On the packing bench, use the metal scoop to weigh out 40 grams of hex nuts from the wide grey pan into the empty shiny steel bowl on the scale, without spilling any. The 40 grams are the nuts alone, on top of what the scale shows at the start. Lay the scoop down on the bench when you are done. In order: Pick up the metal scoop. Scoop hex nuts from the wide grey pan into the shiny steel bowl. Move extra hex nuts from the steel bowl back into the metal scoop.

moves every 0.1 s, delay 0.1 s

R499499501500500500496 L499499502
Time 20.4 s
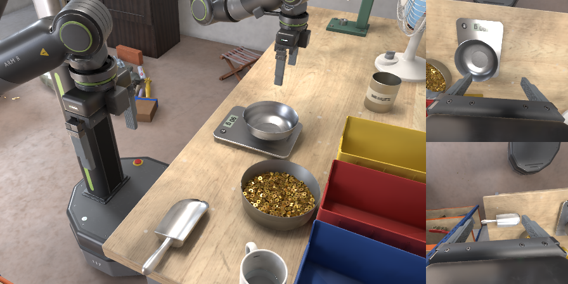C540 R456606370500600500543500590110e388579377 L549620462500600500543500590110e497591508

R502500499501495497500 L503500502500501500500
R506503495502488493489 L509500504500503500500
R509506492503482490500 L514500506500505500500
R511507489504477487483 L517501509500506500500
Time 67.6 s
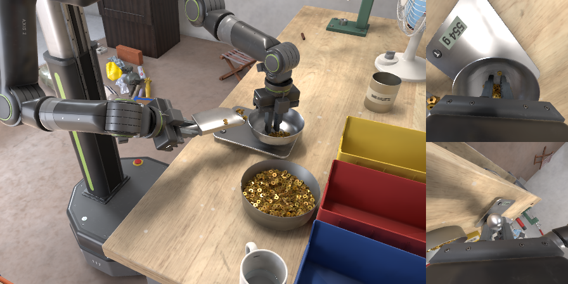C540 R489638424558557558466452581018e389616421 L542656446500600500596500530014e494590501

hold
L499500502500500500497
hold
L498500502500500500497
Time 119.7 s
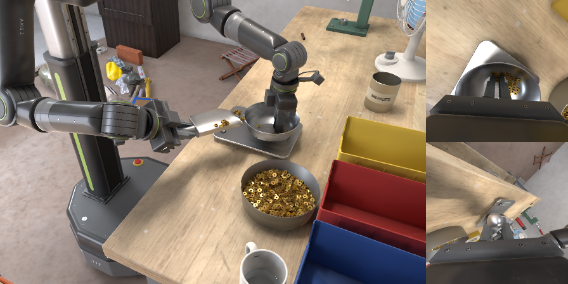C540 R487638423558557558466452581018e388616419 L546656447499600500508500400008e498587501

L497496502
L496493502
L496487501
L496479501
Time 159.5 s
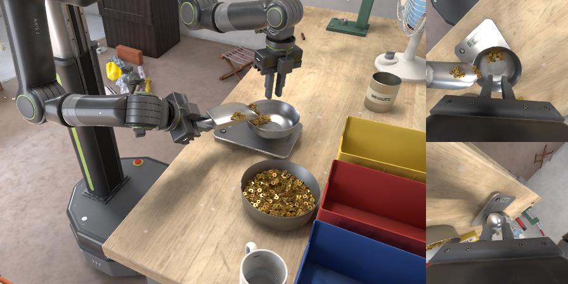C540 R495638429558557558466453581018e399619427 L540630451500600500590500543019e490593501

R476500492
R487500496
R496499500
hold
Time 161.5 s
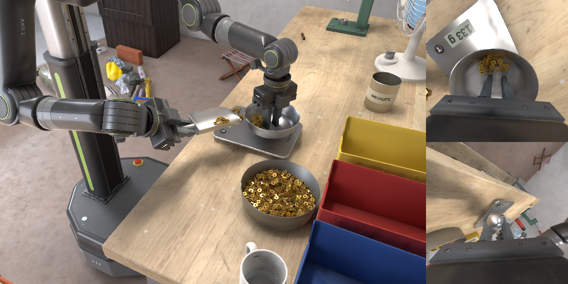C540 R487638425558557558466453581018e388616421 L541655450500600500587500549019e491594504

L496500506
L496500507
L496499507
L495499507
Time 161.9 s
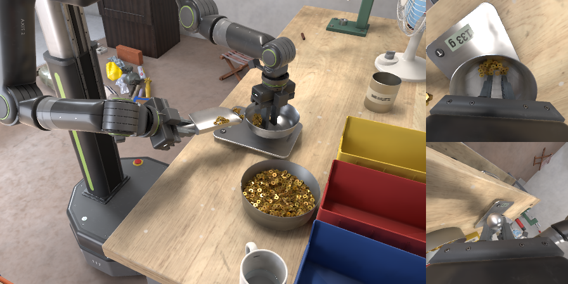C540 R487638425558557558466453581018e388616421 L540656453500600500587500549019e489596505

L496499506
hold
L499499503
L499499502500499500489
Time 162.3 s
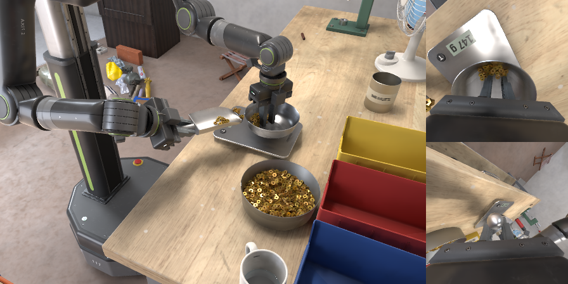C540 R487638425558557558466453581018e388616421 L539656454500600500587500549019e487598506

hold
hold
hold
hold
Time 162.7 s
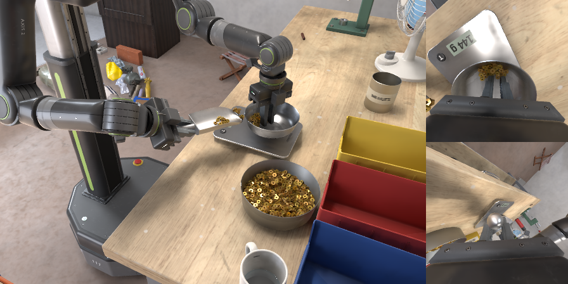C540 R487638425558557558466453581018e388616421 L539656454500600500587500549008e487598506

hold
hold
hold
hold
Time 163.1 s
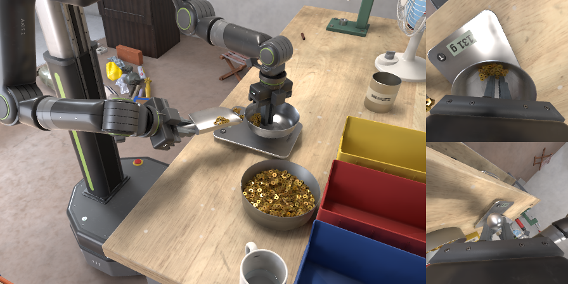C540 R487638425558557558466453581018e388616421 L539656454500600500587500549008e487598506

hold
hold
L499496501
L500492501500501500500
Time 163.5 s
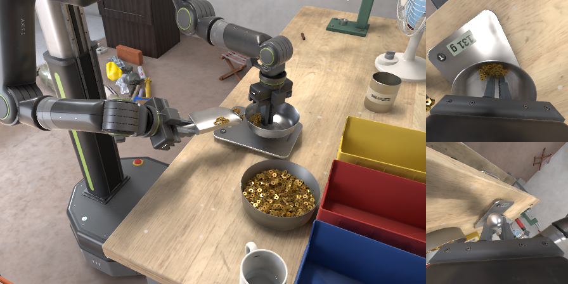C540 R487638425558557558466453581018e388616421 L539655454500600500587500549008e487598506

L500487501500503500500
L500480500500505500500
L500472498500508500500
L501467496500510500500
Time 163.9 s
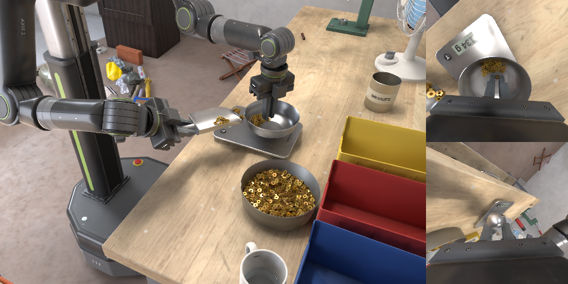C540 R487638425558557558466453581018e388616421 L539648454500600500590500544008e487598506

L502466496500511500500
L502467497500511500500
L501473498500509500500
L500480499500506500500
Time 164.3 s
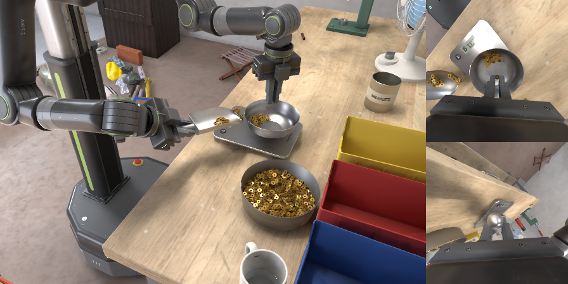C540 R487638425558557558466453581018e388616421 L540634451500600500596500529008e489595503

L500489500500503500500
hold
hold
hold
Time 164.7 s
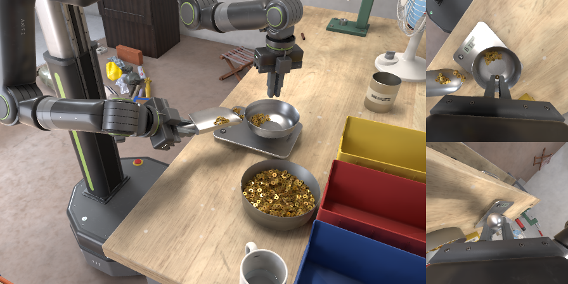C540 R487638425558557558466453581018e388616421 L540630451500600500597500525008e490593502

hold
hold
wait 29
R508498506
R517497512500501500500
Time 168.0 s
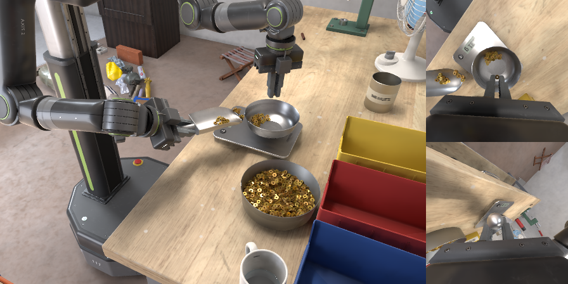C540 R487638425558557558466453581018e388616421 L540630451500600500597500525008e490593502

R525497516
R531497518
R534497518501500500500
R534498517
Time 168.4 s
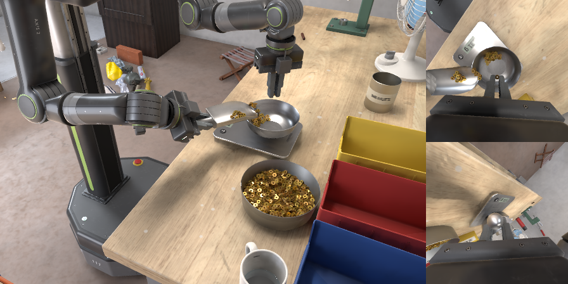C540 R499637432558557558467452581018e399619428 L540630451500600500597500525008e490593502

R533498516
R531497515500500499500
R526493513500500498500
R521490511501500496500
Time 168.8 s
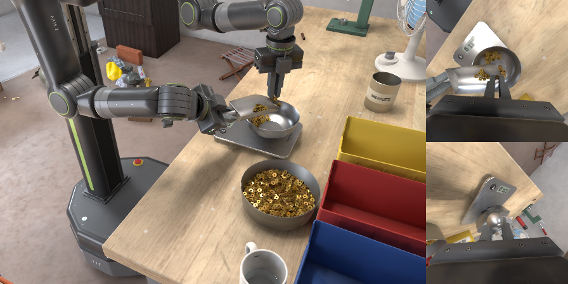C540 R514637439558557558466452581018e414620435 L540630451500600500597500525008e490593502

R515490508501500496500
R509493506501500497500 L499499501500500500514
R505495503
hold
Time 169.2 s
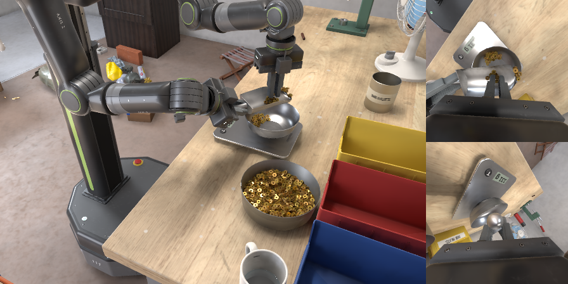C540 R520634442561553559464452580018e420619437 L540630451500600500597500525008e490593502

R499499501
hold
hold
hold
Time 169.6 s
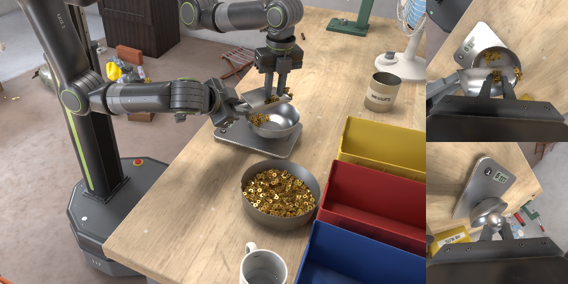C540 R520634442561553559464452580018e420619437 L540630451500600500597500525022e490593502

hold
hold
hold
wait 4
R493502499499500501500
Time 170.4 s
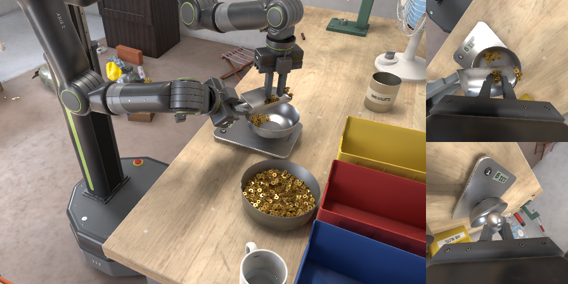C540 R520634442561553559464452580018e420619437 L540630451500600500597500525022e490593502

R486506495499500503500 L499498502500500500505
R479506489499502503500 L501495506499499500500
R475503484499503502500 L504491510497498499513
R476498477499504502500 L507487516496497499500
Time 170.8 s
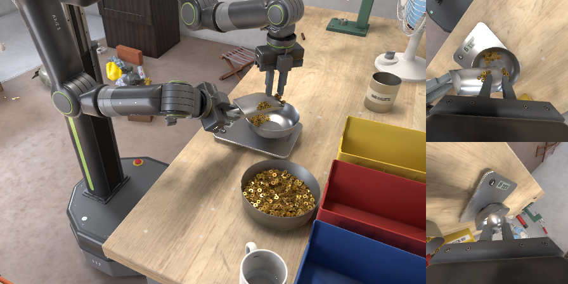C540 R513636438560556557468452582018e416620436 L541629452500600499597500526022e490593502

R482495471499505502500 L510486520496496499534
R490494465497506502500 L515490525496494498500
R497494460496508503500 L520494529495493498528
R501493458496508503500 L522496532495493498500
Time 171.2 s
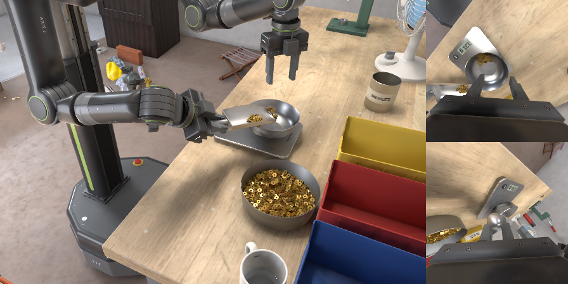C540 R507634423562560550476454585018e407618425 L547624461503600492594499533063e493597508

R502493458496508503500 L523495534495493498528
R501493458497508504500 L522495534495493498500
R500493458497507504500 L521495533495493498519
R500494458496507503500 L518496527496494498500
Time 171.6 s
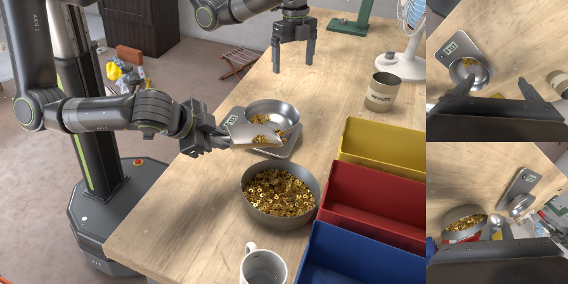C540 R508632404563567539490457590018e406613411 L557622476508599485590500544105e499600521

R501494459496508503500 L514497520497495499500
R500494466496507503500 L507498511
R500495476497504502500
R499497488499502501500
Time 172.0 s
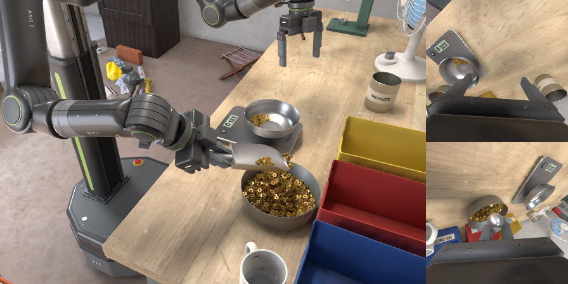C540 R508630387563572529501462592018e407606400 L562621482510598482587500549110e503601530

R499498497
hold
hold
hold
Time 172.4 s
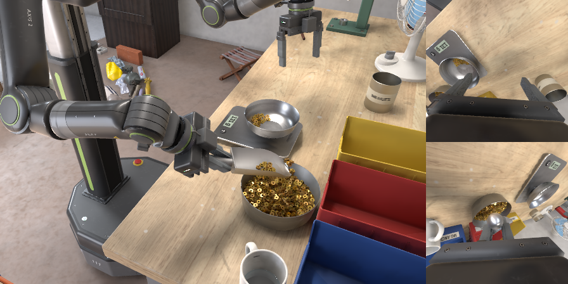C540 R508630385563572528502462592018e408605398 L562621482510598482587500549110e503601530

R501496502507503506500
R502492503514506512500
R503490503519507516500
R503490504522508517500
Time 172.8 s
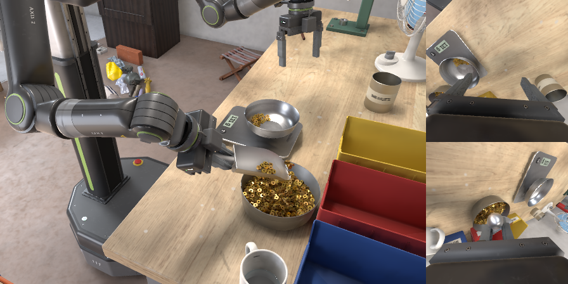C540 R509628385556575535513450586018e412603397 L562621482510598482587500549110e503601530

R505489504524511514500
R506490504526514512500 L499499502
R507492503529517511500
R508492502532519510500
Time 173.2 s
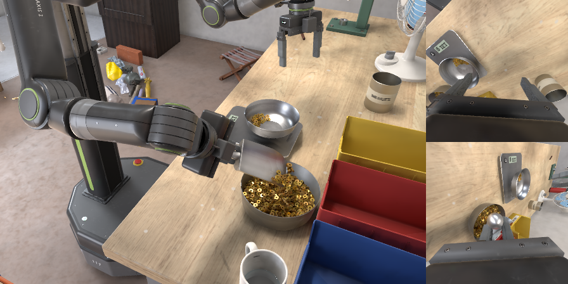C540 R512624387547569555541427555018e422598393 L562621482510598482587500549110e503601530

R509493501532520510500
R510494500531521509500
R510495499529520509500
R509496496528519510500
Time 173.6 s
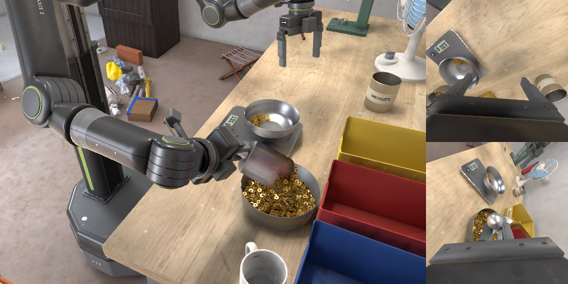C540 R516622386558545568562421500018e424596392 L562621482510598482587500549110e503601530

R508495494527518510500
R508496492526518510500
R507497491525517511500
R505498490526517511500
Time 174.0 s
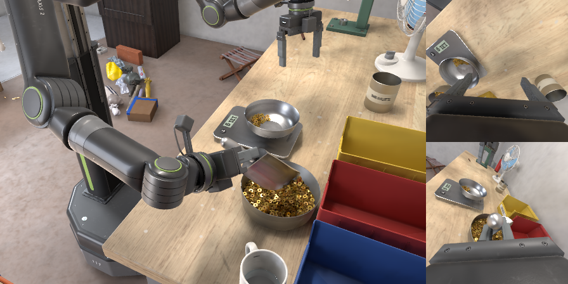C540 R520621382571528565566443452018e424597392 L562621482510598482587500549110e503601530

R503499491527519510500
R501501492527520510500
R498503494527520510500
R496505495528520509500
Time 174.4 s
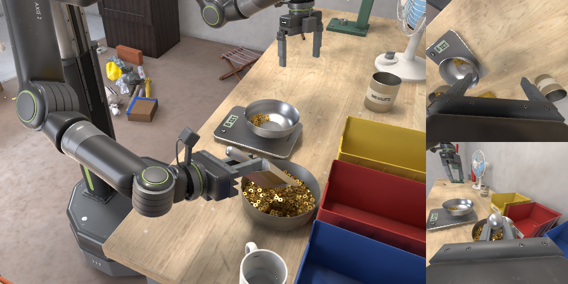C540 R522622378584516551553481418018e419600394 L562621482510598482587500549110e503601530

R495507496528521508500
R494507497527520508500
R493506498522517506500
R495505499516512504500
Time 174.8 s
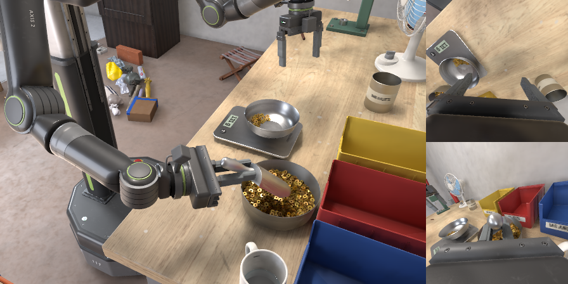C540 R520625375595512529525524406018e409606400 L562621482510598482587500549110e503601530

R497502501509506502500
R499499501503502501500
hold
hold
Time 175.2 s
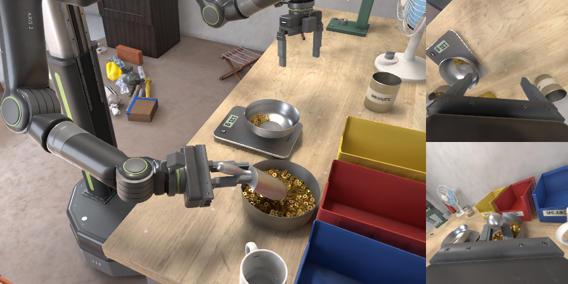C540 R519626375597512522516536408018e405609403 L562621482510598482587500549110e503601530

hold
hold
hold
hold
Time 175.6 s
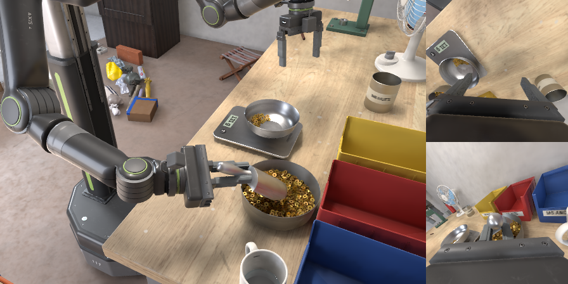C540 R519626375597512522516536408018e405609403 L562621482510598482587500549110e503601530

hold
R500453501
R500417501
R498475502
